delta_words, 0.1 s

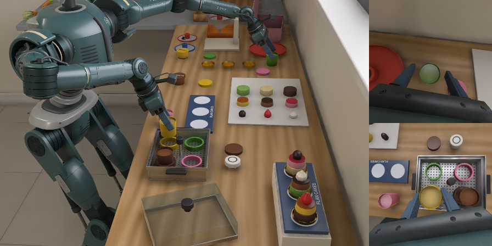R -77 728 1250, 42 91 7, 16 0 -99, 51. L 358 779 1914, 57 81 -14, -24 0 -97, 74. Base. Camera 838, -2 51 86, 100 4 0

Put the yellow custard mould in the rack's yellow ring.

R right 1 down 27 tipaway 0 close 6 L right 3 down 11 near 1 tipaway 0 B500500500
